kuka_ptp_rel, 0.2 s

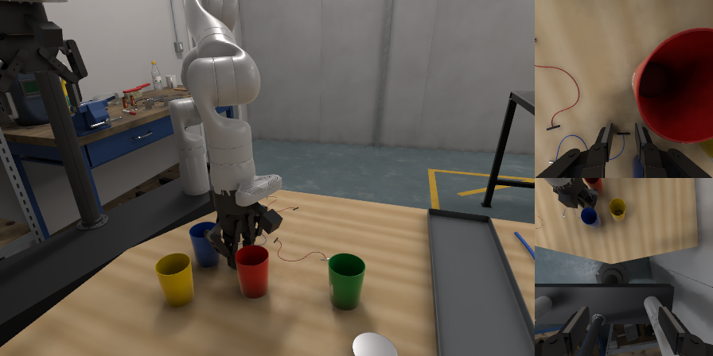R joints 29 -3 -5 88 0 94 145, 300 -160 1161, 0 0 -100, 0 -100 0, 85. L joints 26 50 -19 64 15 68 -36, 554 -15 875, 0 0 -100, -14 -99 0, 30. Camera 887 -383 1241, -53 74 -40, 83 56 -5

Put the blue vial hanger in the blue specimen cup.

L: PTP_REL {A1 0.03, A2 -0.13, A3 0.04, A4 0.27, A5 0.07, A6 -0.30, A7 -0.11}
L: GRIP(0.1)
